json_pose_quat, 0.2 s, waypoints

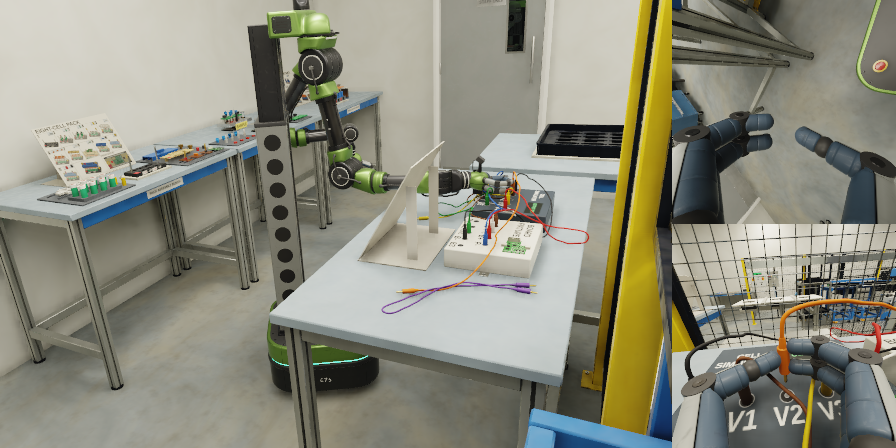R 665 -490 967, 83 -55 -3, -55 -83 3, 5, tips 0 -11 128, 12 11 130, -12 11 131. L 258 219 806, 55 0 -84, -84 1 -55, 21, tips 0 20 130, 12 -18 131, -12 -18 131. Base. Camera 46 -2091 1505, 2 93 -36, 100 -5 -7
{"right": {"position": [0.665, -0.490, 0.967], "rotation": [0.210, 0.690, -0.198, 0.664], "gripper": 0.005, "thumb": [0.000, -0.011, 0.128], "index": [0.012, 0.011, 0.130], "middle": [-0.012, 0.011, 0.131]}, "left": {"position": [0.258, 0.219, 0.806], "rotation": [0.204, -0.675, 0.680, -0.202], "gripper": 0.021, "thumb": [0.000, 0.020, 0.130], "index": [0.012, -0.018, 0.131], "middle": [-0.012, -0.018, 0.131]}, "base": [0.000, 0.000, 0.000]}

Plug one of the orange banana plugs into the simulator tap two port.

{"right": {"position": [0.662, -0.489, 0.956], "gripper": 0.000, "thumb": [0.000, -0.005, 0.124], "index": [0.012, 0.004, 0.127], "middle": [-0.012, 0.004, 0.127]}, "left": {"rotation": [0.200, -0.678, 0.676, -0.206], "thumb": [0.000, 0.019, 0.130], "index": [0.012, -0.019, 0.131], "middle": [-0.012, -0.019, 0.131]}}
